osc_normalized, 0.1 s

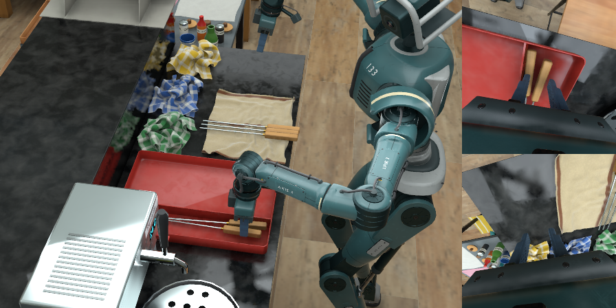R 447 -224 155, 18 0 -98, 0 100 0, 39. L 410 441 34, 1 0 -100, 1 100 0, 36. Base. Camera 290 1626 1359, 10 -74 -67, -99 -14 1

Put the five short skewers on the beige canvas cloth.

[0.000, 0.000, 0.000, 0.000, 0.000, 0.000, 0.29, 0.000, 0.000, 0.000, 0.000, 0.000, 0.000, 0.33, 0.000, 0.000, 0.000]
